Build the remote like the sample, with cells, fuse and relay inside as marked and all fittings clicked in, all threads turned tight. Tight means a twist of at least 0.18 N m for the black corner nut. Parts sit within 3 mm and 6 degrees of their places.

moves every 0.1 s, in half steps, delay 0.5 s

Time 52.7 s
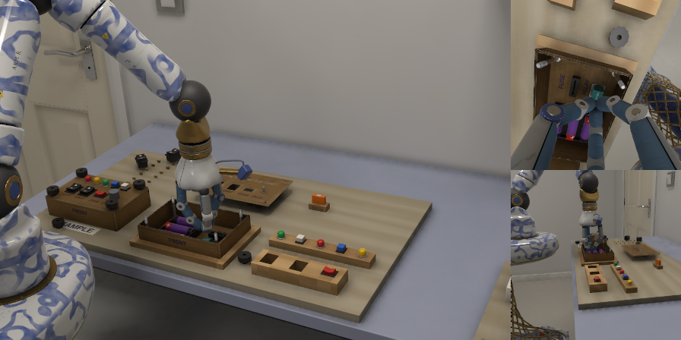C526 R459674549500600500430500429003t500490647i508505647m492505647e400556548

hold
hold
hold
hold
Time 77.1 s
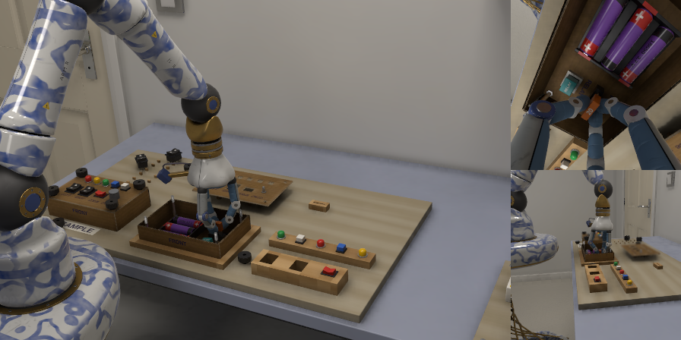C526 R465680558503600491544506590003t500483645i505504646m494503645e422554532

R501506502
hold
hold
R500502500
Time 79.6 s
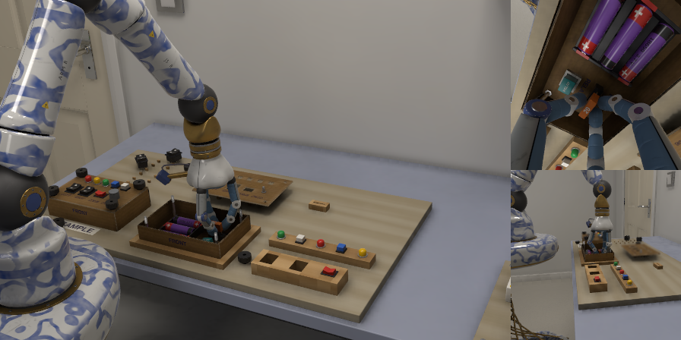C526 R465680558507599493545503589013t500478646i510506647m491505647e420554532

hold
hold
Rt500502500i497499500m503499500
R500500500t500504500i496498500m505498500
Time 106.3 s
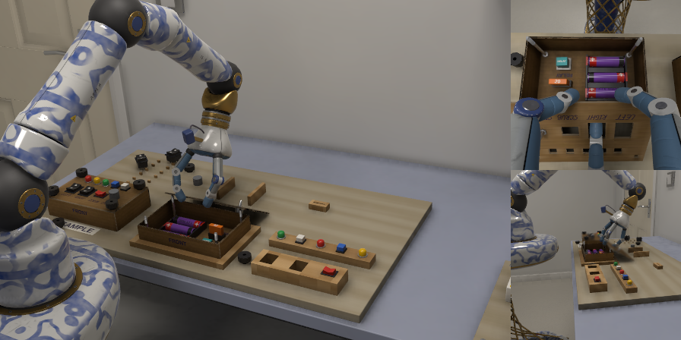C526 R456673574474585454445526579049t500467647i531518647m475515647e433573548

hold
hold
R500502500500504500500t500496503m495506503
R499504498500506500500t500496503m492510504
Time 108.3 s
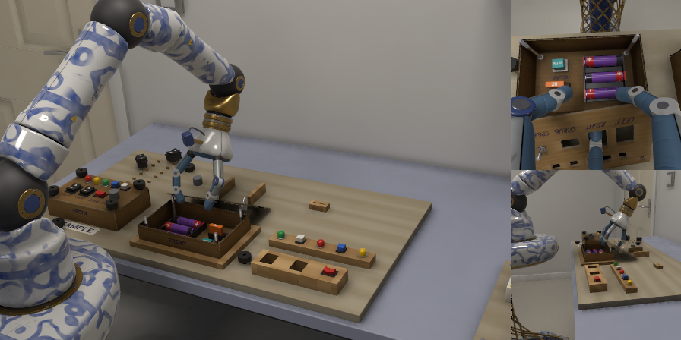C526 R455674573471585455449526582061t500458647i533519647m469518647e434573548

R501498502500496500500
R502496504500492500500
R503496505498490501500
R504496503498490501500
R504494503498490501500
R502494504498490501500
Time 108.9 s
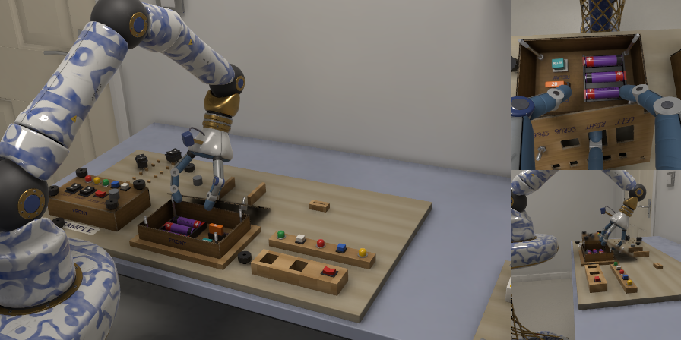C526 R455674573471585455449526582065t500457647i537521647m469518647e434573548

R503496505498488501500
R503496505500490500500
R501498502500494500500
hold
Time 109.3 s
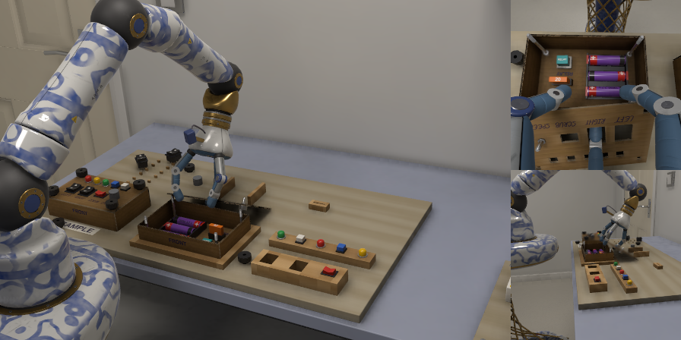C526 R456674574475584453443527578065t500457647i537521647m469518647e434574549

hold
Rt500511500i491495500m505497500
Rt500513500
Ri491495500
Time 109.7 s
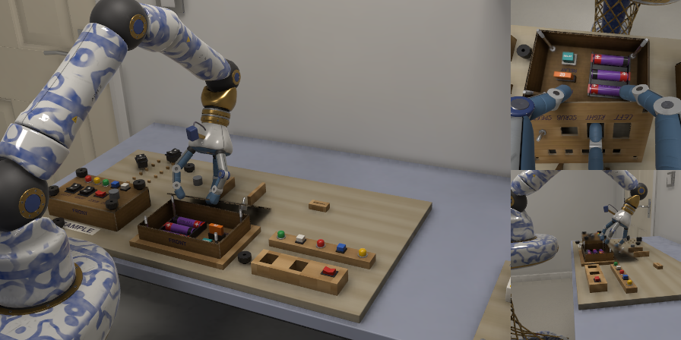C526 R457673575478584450437527573065t500457647i537521647m469518647e433575550

hold
Rt500502500m502499500
Rt500503500
Rt500503499m504498499
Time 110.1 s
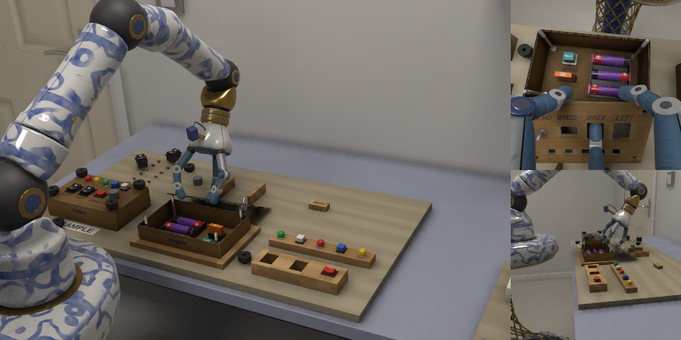C526 R457673575478584450437527573057t500462647i533519647m471517647e433575550

Rt500503499
Rm505497498
hold
Rt500501499i499499499m505496498
Rt500500499i498500499m505495498
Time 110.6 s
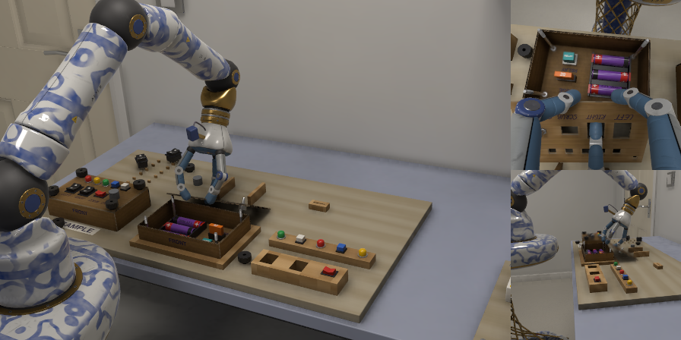C526 R457673575478584450437527573046t500469647i527515647m473516647e433575550

Rt500502500i497499499m504497500
Rt500504501i495499500m506495500
Rt500506501i493499500m506495501
Rt500507501i492499500m508495500
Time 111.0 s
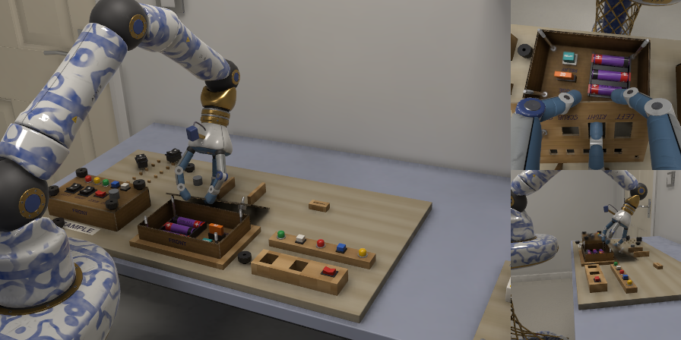C526 R457673575478584450437527573044t500471646i527515647m474516646e433575550

Rt500507499i491500499m510493498
R500500500t500506497i491500498m512493496
hold
hold
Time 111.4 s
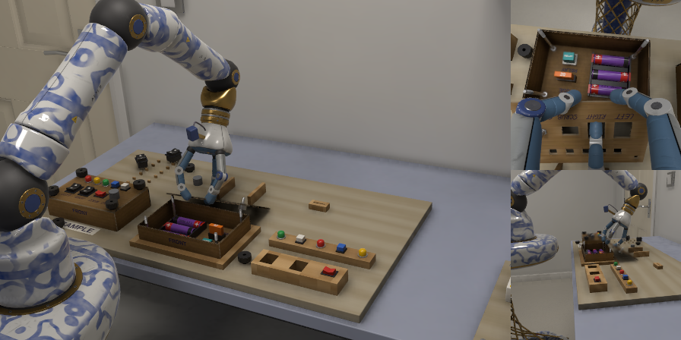C526 R457673575478584450437527573043t500471647i526514647m474515648e433575550

hold
hold
R500496500
R499492498
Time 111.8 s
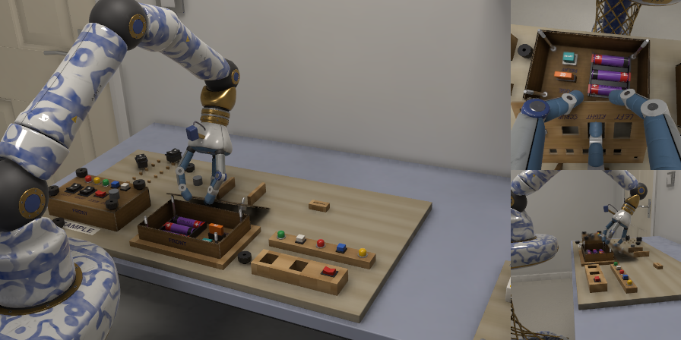C526 R457673575478584450437527573040t500473648i524514648m474515649e433575550

R499490498
R499490498
R499490498
R499492498
hold
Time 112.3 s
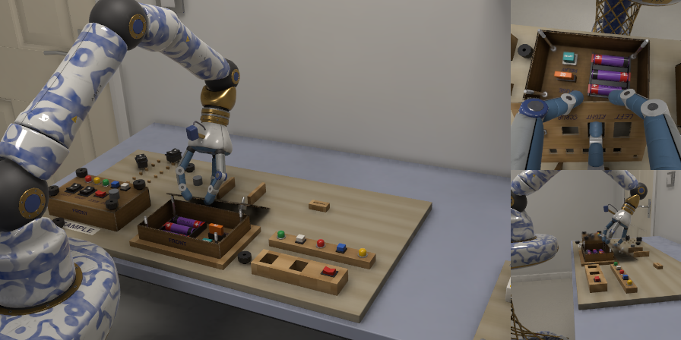C526 R457672575478584450437527573040t500473647i524514648m474515649e433574550

R500498500
hold
hold
R499488498
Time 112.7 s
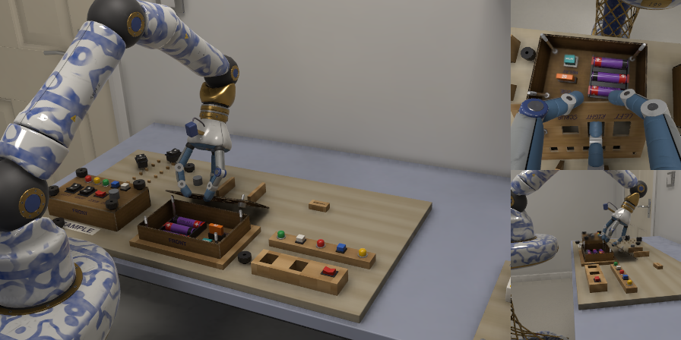C526 R457670575478584450437527573040t500474647i524514647m474515649e433573549

R497476495502500499500
R495476491511502494500
R495482491519502490500
R495488491522502490500e471452463
R495496491524502490500
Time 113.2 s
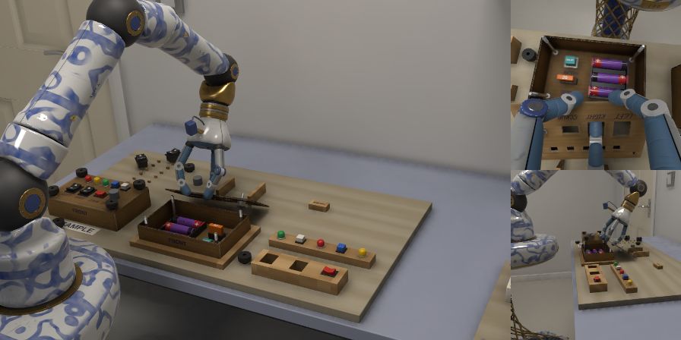C526 R456670575478584450437527573040t500474647i524514647m474515649e432573549

R498500492524502490500
R498498492524504490500
R496500493526504489500
R496500493526502489500
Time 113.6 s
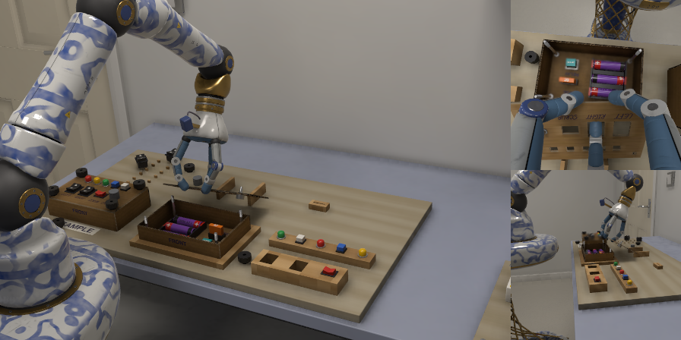C526 R456666574480587455438525575040t500474647i524514647m474515649e429566543

R495500491524502490500
R495500487524504490500
R488500477522504490500
R481502469520504491500
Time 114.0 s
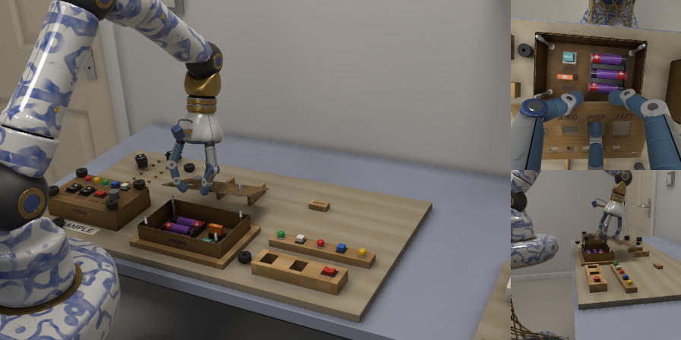C526 R455665572488596474442514580040t500474647i524514647m474515649e424557535

R479504464513504495500
R477502460507504496500
R478502459
R478502459500502500500
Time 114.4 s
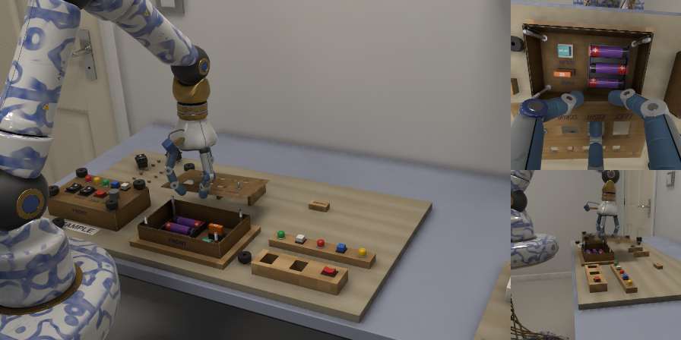C526 R455666571495600493444504583040t500474647i524514647m474515649e419551526

R477502460
R478502462498504501500
R479502464
R483502468500502500500
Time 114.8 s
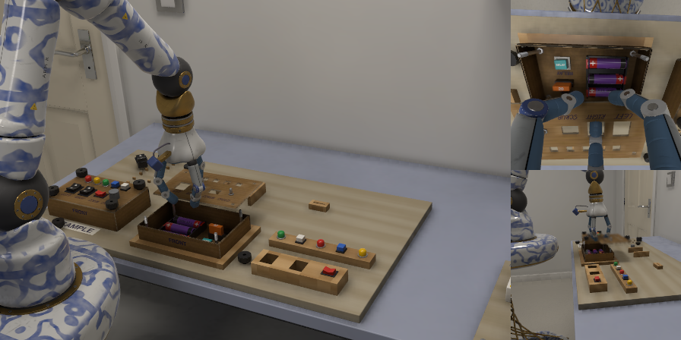C526 R451666564500600503446497584040t500474647i524514647m474515649e413546517

R491502482
R497500495
hold
hold
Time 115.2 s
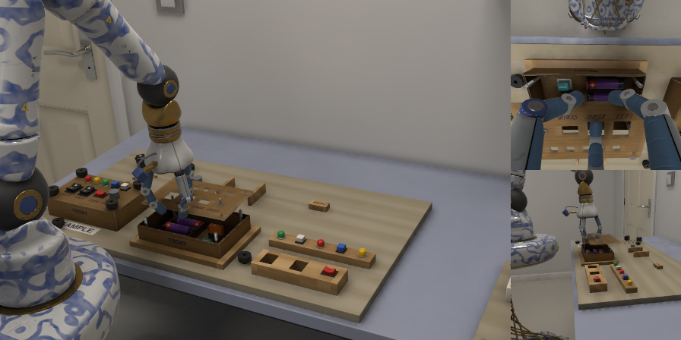C526 R445667554501600504449497586040t500474647i524514647m474515649e409543512

R500508500
R500516500499502503500
R501518502
R501516502
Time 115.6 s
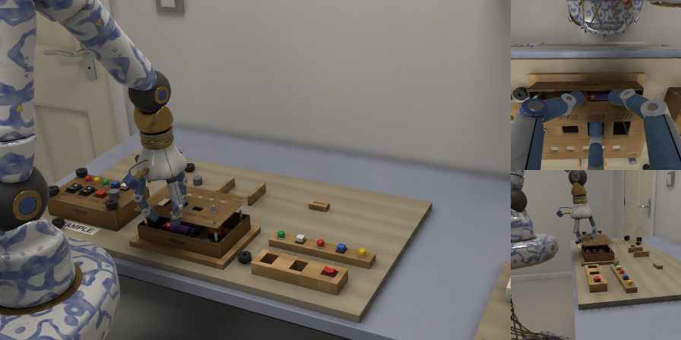C526 R443667550501600504449497586040t500474647i524514647m474515649e406543509

R500510500
hold
hold
hold
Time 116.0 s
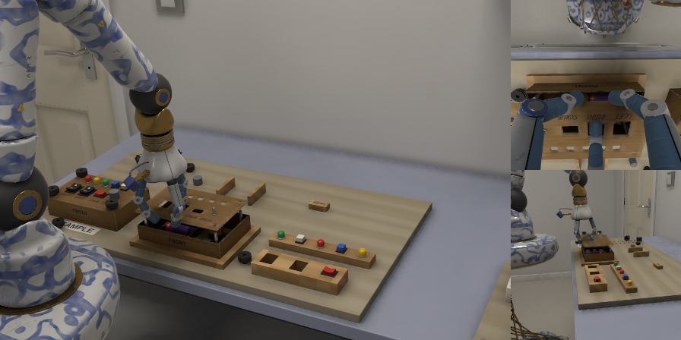C526 R443669550500600504450497586040t500474647i524514647m474515649e408543510

R500502500
R500506500501500497500
R501508502
R500508500
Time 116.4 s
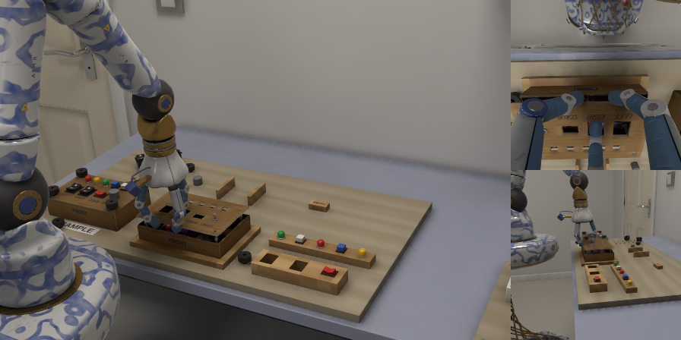C526 R443671550499600504450497587040t500474647i524514647m474515649e410544512

R500510500
R500512500
R500512500
R500512500
hold
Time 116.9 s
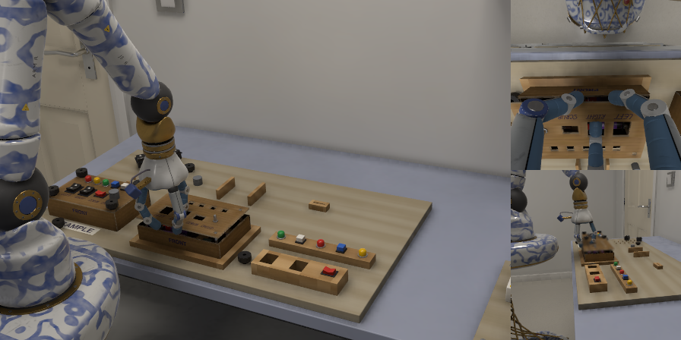C526 R443672550500600504450497587040t500474647i524513647m474515649e410544513

Rt500497500i502501499m503498497
Rt500495500i503502498
Rt500495500i503503498m504498497
Rt500497500m507497497
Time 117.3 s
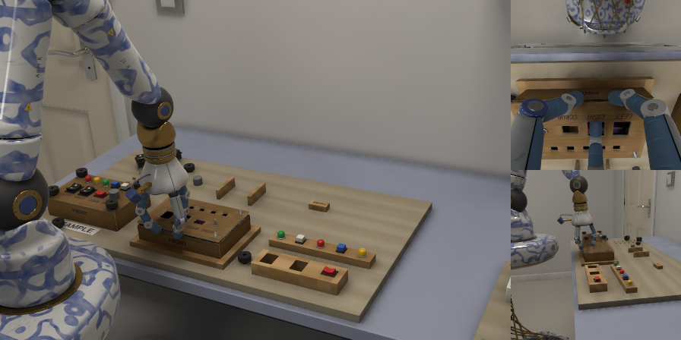C526 R443675550501600504450497587040t500474647i524513647m474515649e412545514

R500500500t500499500i499503500m510495496
Rt500487500i507506500m498502499
Ri507505499m493504499
Rt500487499i507505499m492504500
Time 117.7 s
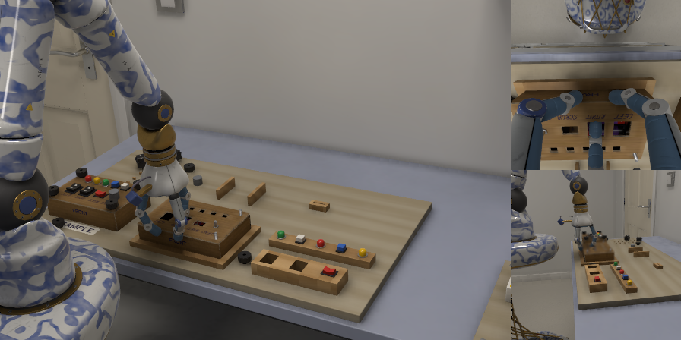C526 R443676550501600504450497587042t500472647i525513647m473515648e412545515

Rt500498500i508504500m492504501
Rt500502500i504502501m497501501
Rt500504500i501500501
Ri499499501m501499500
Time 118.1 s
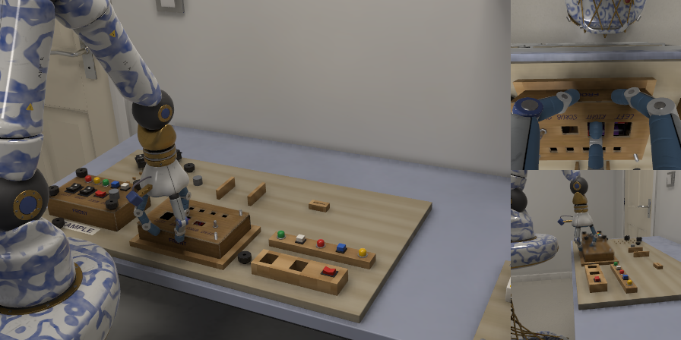C526 R443676551501600504450497587048t500465647i528516645m475515646e413545515

hold
hold
hold
R500482500
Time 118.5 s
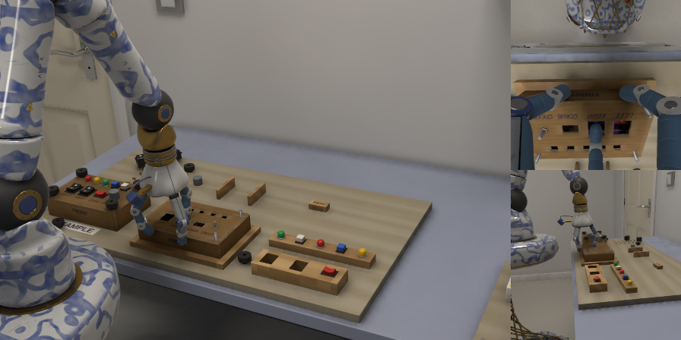C526 R443676550501600504450497587068t500456647i537521645m466519647e412545515

R500464500
R500458500
R500462500
R500478500
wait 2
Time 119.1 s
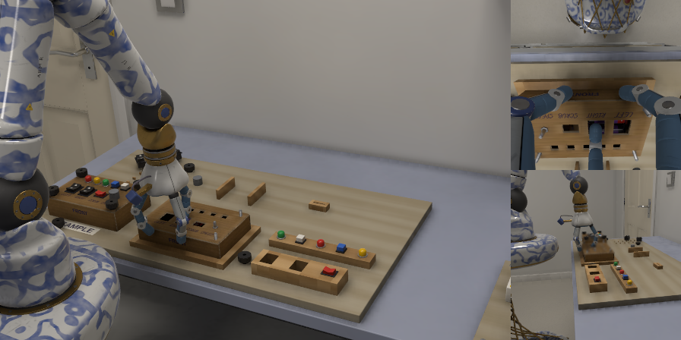C526 R443675550501600504450497587065t500458646i536521646m467519647e411545514

R502496529500494500500t500502501i498499501m503499500
R501490558500490500500t500508501i493496501m508496500
R501494583498486501500t500512500i490494500m506497500
R502498597498482501500t500512500i489494500m505497500
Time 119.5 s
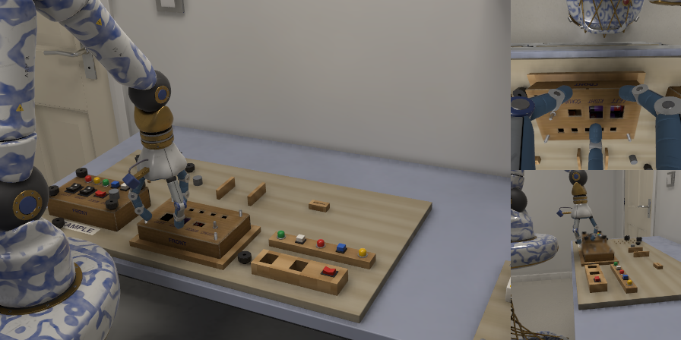C526 R443667550501600504450497587065t500458646i536521646m467519647e406543509

R502500606499482498500t500506500i495497500m504498500
R503500607499482498500t500501500m501499500
R502500606500482500500t500506498i493496498m508495498
R502500606502482499500t500502500i498499500m502499500
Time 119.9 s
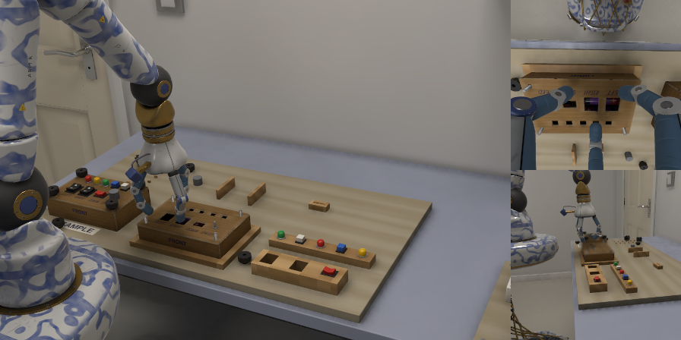C526 R443666557501600504447497585059t500461647i534519647m470517647e408543512

R502500606502482499500t500501500
R500500606500482500500
R502500606500482500500
R502500606502482499500
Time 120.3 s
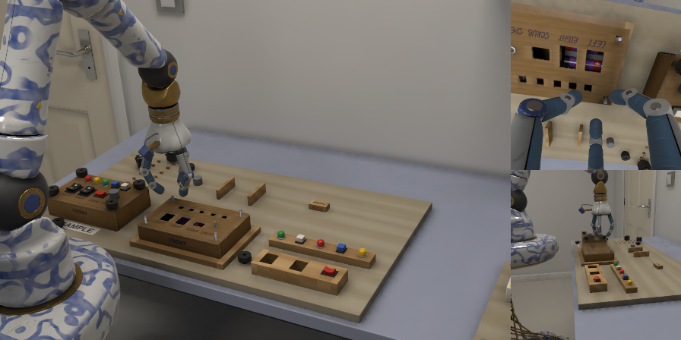C526 R443666579500600502436499577042t500471647i525514647m475514647e414548525

R502500606502480499500
R502502606500480500500
R502518601500482500500
R502536589502486499500
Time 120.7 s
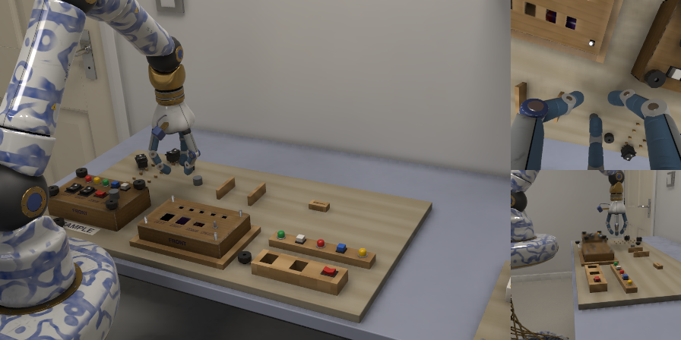C526 R443666602500600501426499567036t500474647i523513647m478513647e419557539

R503548557502490499500
R501552524
R501532506
R500510500
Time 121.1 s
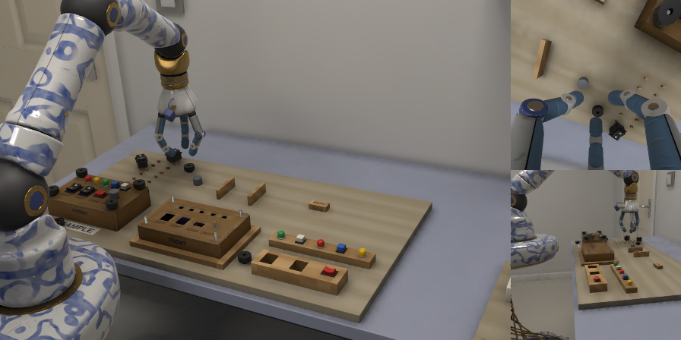C526 R443666625499600500417500556037t500473647i523513647m477513647e422571554

hold
hold
hold
hold
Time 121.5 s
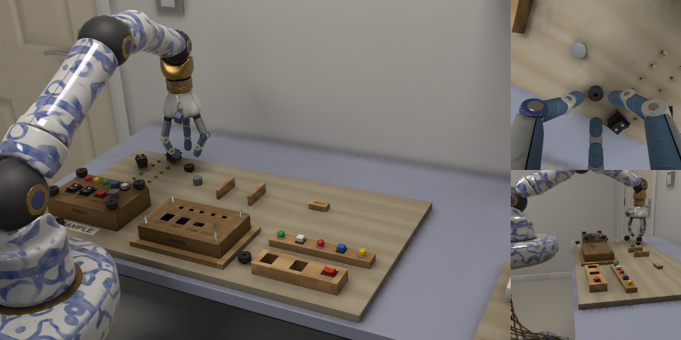C526 R444676638500600499413500549037t500473647i523513647m477513647e423587564

R500518500
R500536500
R500536500
R499526498
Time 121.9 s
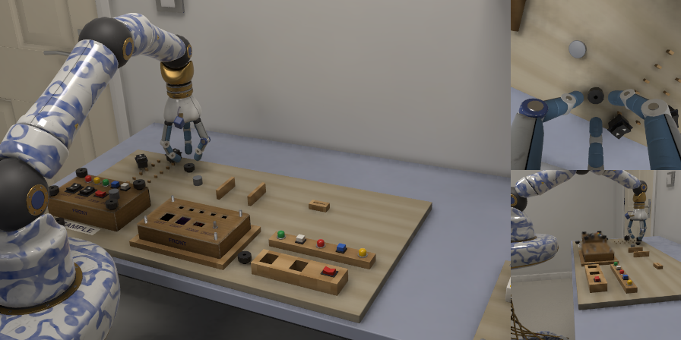C526 R444677639500600500413500549037t500473647i523513647m477513647e423587565

R499514498502500499500
hold
hold
hold
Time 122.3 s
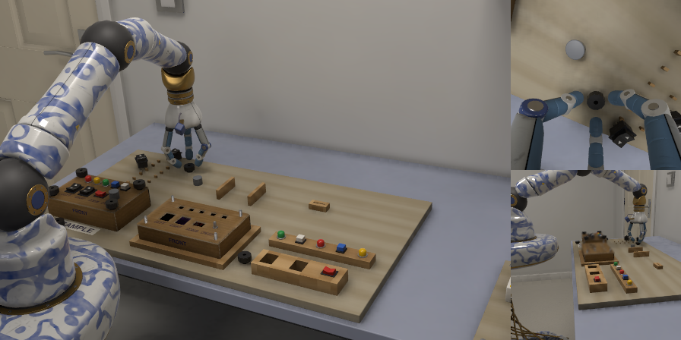C526 R444682639500600500413500549037t500473647i523513647m477513647e424589565

Rt500506500i495497500m505497500
Rt500511500i490495500m509495500
Rt500503499i495498498m505497498
Rt500501500i498499500m502499500
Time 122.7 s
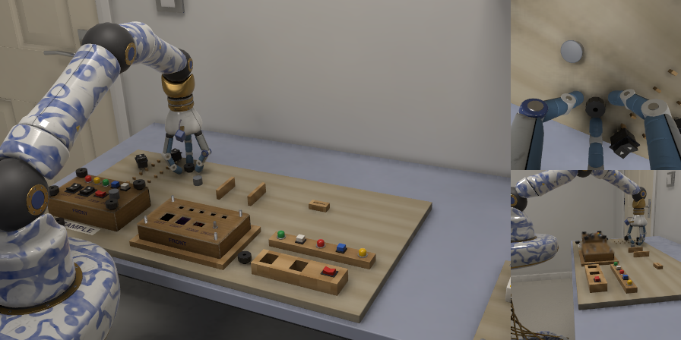C526 R443685638500600500413500549037t500473647i523513647m477513647e424590566

Rt500502499i499499499m502499499
Rt500506499i494496498m506497498
Rt500509497i490494496m510494496
Rt500509497i488493495m511493495
R500492500i489494495
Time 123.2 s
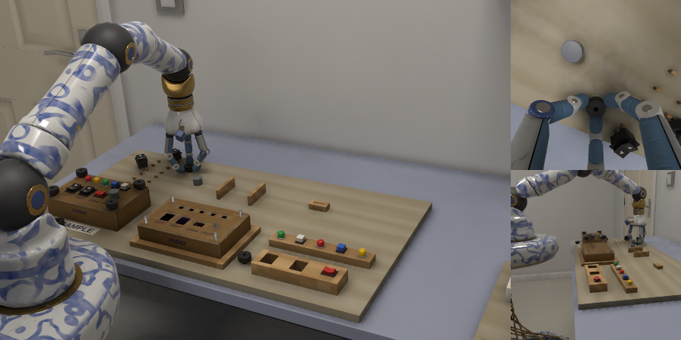C526 R443685638500600500413500549023t500481647i517510647m483510647e424590566

R500482500
R500480500t500508496m511494494
hold
hold
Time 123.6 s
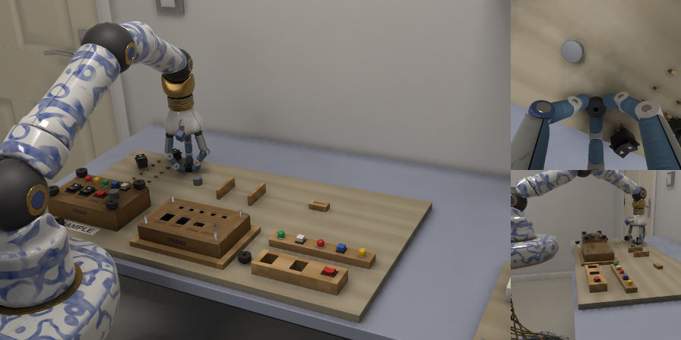C526 R443685638500600500413500549020t500482646i516509646m484509646e424590566

hold
R500472496500498500500
R501444488500492500500
R498434467500476500500
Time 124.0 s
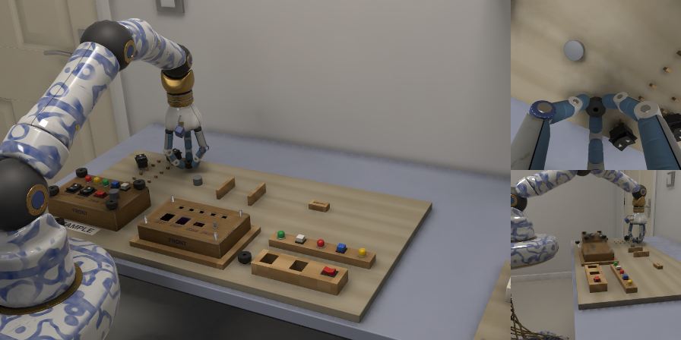C526 R443682638500600500413500549020t500482646i515509646m484509646e423589565

R497442443498460501500
R495458419498446501500
R494476404498436501500
R494488395498430501500
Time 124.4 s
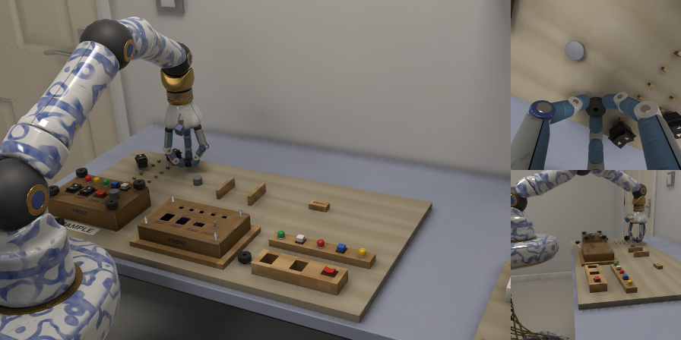C526 R443679638500600500413500549019t500482646i515509646m484509646e423587564

R494494395498426501500
R493494393498426501500
R495496392497426499500
R494496395498428501500
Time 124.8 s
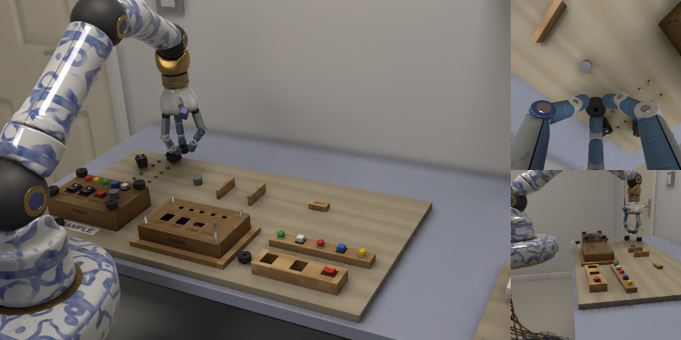C526 R443668629500600501404500528019t500482646i515509646m484509646e424572554

R496496403498432501500
R497496422498446501500
R497498447498462501500
R498500474498480501500i489496495
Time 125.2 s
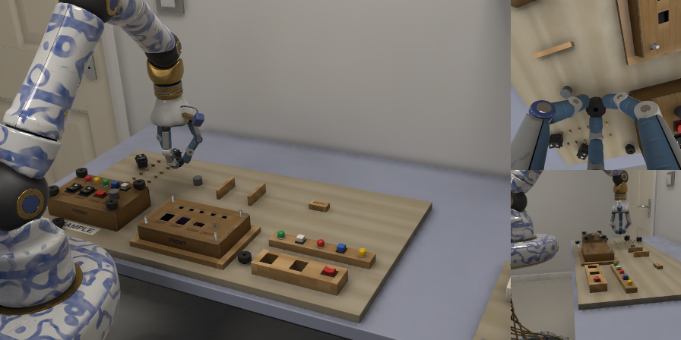C526 R442665604500600501405500469019t500482646i515509646m484509646e425559536

hold
hold
hold
R503512501501500497500
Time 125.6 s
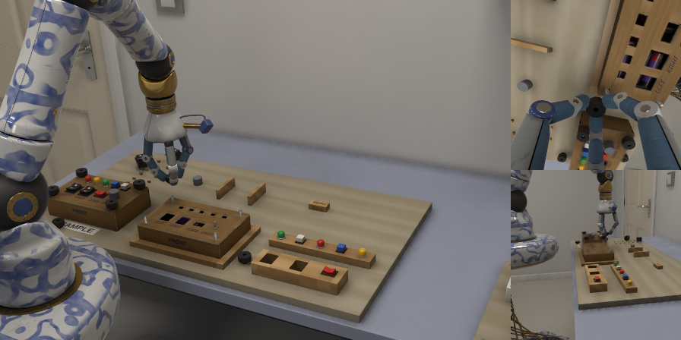C526 R441664583500600501431501428019t500482646i515509646m484509646e423551522

R504524503502500495500
R501524502
R500520500
R502518499502502499500
